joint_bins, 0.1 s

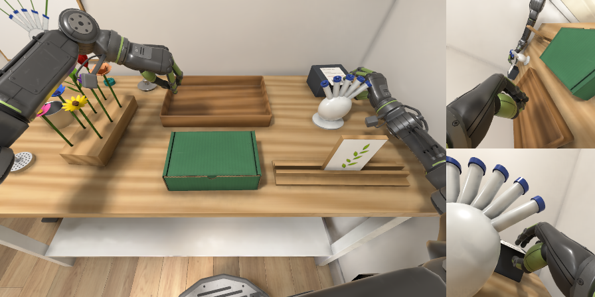R joints 36 57 -32 46 11 36 61, 633 -572 877, 87 17 -46, 47 -7 88, 26, tips 15 25 124, 24 65 125, 6 68 125, -10 40 66, -21 39 60. L joints 82 21 -63 60 112 -70 -77, 606 18 961, 29 -31 -91, 25 94 -24, 0, tips 14 -44 122, 25 -50 126, 5 -51 125, -10 -41 61, -22 -40 54. Torso joints 322. Base. Camera 99 -18 1286, 63 -13 -77, -20 -98 0

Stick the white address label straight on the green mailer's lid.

130 127 127 126 127 129 129 51 128 129 128 128 127 128 128 127 128 128 128 128 128 128 128 128 128 128 128 128 128 128 0 128 128 128 128 128 128 128 128 128 128 128 128 128 128 128 128 128 128 128
